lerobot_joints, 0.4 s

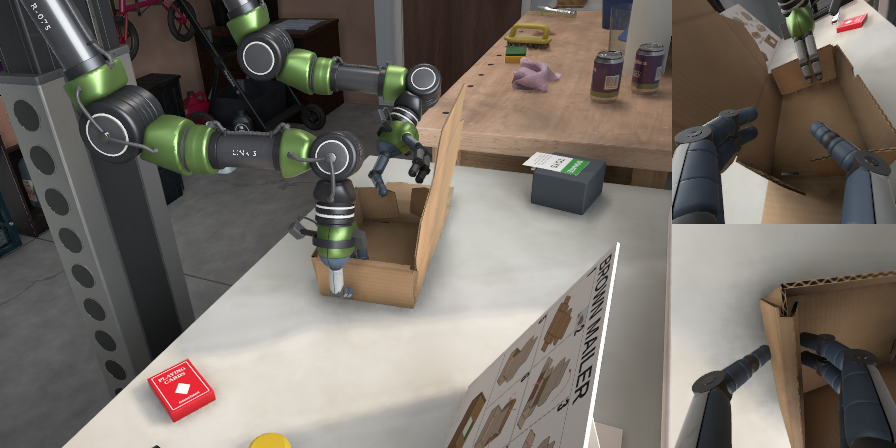R joints -12 12 76 -19 -91 -81, 530 -115 33, -2 35 -94, -5 94 35, 28, tips 0 -21 144, 12 24 146, -12 24 146. L joints 10 13 70 44 -110 -38, 545 103 120, 32 -87 -38, -85 -9 -51, 57, tips 0 38 146, 12 -37 146, -12 -36 146. Torso joints 735. Base. Camera 882 -861 607, -39 78 -49, 91 40 -8
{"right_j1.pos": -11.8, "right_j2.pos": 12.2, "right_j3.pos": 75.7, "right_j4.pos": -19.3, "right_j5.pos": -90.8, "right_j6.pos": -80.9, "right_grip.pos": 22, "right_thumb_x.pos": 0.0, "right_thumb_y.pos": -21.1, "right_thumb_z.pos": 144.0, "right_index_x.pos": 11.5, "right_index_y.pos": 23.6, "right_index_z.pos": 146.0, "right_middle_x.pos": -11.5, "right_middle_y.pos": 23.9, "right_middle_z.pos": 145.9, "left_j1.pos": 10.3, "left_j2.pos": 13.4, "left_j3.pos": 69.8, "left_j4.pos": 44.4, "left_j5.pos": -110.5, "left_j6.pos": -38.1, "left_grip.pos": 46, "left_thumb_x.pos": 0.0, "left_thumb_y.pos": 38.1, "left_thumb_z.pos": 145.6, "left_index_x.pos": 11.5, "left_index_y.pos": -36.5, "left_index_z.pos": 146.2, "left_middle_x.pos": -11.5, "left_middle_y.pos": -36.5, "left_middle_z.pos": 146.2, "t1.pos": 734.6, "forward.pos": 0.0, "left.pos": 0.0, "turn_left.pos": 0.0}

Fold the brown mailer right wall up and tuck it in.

{"right_j1.pos": -11.6, "right_j2.pos": 12.2, "right_j3.pos": 75.6, "right_j4.pos": -19.0, "right_j5.pos": -90.6, "right_j6.pos": -81.0, "right_grip.pos": 10, "right_thumb_x.pos": 0.0, "right_thumb_y.pos": -10.4, "right_thumb_z.pos": 141.2, "right_index_x.pos": 11.5, "right_index_y.pos": 10.2, "right_index_z.pos": 141.3, "right_middle_x.pos": -11.5, "right_middle_y.pos": 9.5, "right_middle_z.pos": 141.0, "left_j1.pos": 12.9, "left_j2.pos": 15.2, "left_j3.pos": 60.7, "left_j4.pos": 56.0, "left_j5.pos": -111.6, "left_j6.pos": -27.7, "left_grip.pos": 46, "left_thumb_x.pos": 0.0, "left_thumb_y.pos": 37.9, "left_thumb_z.pos": 145.6, "left_index_x.pos": 11.5, "left_index_y.pos": -36.9, "left_index_z.pos": 146.3, "left_middle_x.pos": -11.5, "left_middle_y.pos": -36.9, "left_middle_z.pos": 146.3, "t1.pos": 734.5, "forward.pos": 0.2, "left.pos": -0.1, "turn_left.pos": 0.0}
